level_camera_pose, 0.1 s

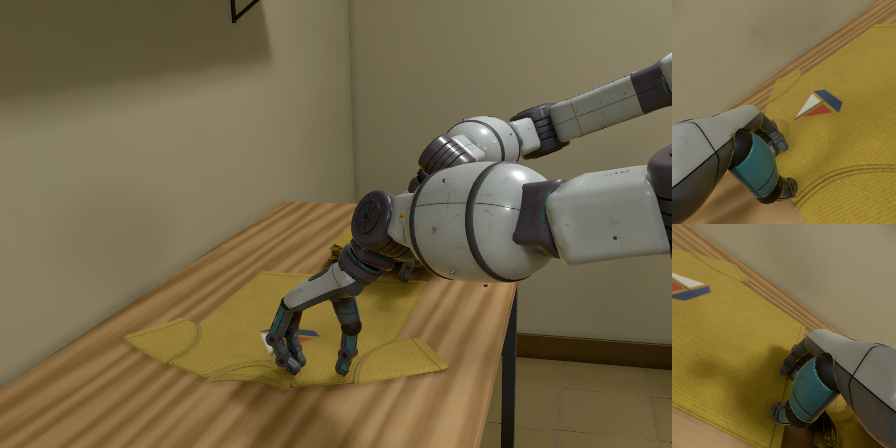R 79 497 1474, -1 100 1, -96 -1 30, 50, tips 21 23 153, 30 93 155, 6 93 154. L -44 498 1075, -2 100 0, 95 2 -30, 49, tips 21 -23 153, 30 -93 155, 6 -93 154. Base. Camera 1325, -1 26 97, 100 4 0
R520624619499600501404499530050t500500500i500500500m500500500 L489625519498600500595502470049t500500500i500500500m500500500 B500500500

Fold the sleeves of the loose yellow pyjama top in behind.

R520625619499600501404499530050i500499500 Lm499500500
